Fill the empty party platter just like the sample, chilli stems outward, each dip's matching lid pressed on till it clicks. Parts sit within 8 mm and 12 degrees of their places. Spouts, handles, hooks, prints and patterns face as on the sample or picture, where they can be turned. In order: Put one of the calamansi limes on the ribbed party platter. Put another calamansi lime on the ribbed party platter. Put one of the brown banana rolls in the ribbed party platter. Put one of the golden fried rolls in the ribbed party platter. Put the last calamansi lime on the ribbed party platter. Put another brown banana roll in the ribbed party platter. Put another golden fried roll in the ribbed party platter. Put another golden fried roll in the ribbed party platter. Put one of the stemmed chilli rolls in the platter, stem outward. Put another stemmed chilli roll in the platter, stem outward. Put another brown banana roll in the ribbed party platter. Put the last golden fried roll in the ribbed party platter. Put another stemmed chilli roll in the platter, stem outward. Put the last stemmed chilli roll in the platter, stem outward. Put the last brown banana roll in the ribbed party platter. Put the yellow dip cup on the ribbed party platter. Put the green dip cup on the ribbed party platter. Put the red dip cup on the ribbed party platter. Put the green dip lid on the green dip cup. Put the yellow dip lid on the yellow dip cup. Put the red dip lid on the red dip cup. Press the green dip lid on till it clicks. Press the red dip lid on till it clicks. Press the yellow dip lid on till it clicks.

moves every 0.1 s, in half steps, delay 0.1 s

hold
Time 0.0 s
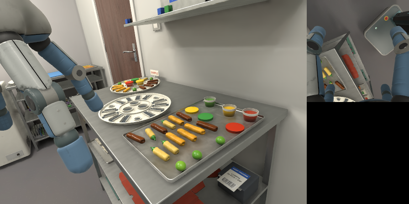C521 R462522293500600500417500556160t500407658i593500658m500593658r407500658e392458273

Ri503500499r497500499
Ri511500495r489500495
Ri518500490r482500490
Ri521500487r479500487
hold
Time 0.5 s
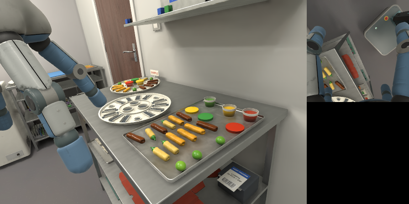C521 R462522293500600500417500556160t500407658i608500650m500593658r392500650e392458273

Ri513500491r487500491
Ri509500493r491500493
Ri507500494r493500494
hold
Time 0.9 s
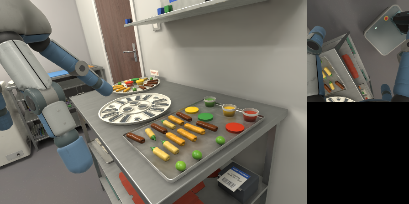C521 R462522293500600500417500556160t500407658i622500640m500593658r378500640e392458273

B504500495
B514500483
B528499466
B541498450
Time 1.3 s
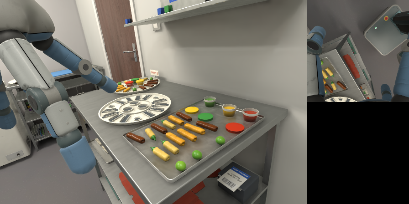C521 R465522293500600500420500560160t500407658i624500639m500593658r376500639e395458277

R502500501 B550497440
R501500498 B555497435
B557497433
B555497436
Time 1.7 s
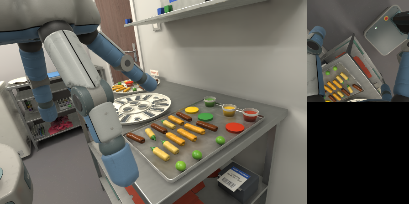C521 R479522291500600500433500574160t500407658i624500639m500593658r376500639e407458289

B548497443
B538498455
R498500499 B526499471
B512499488
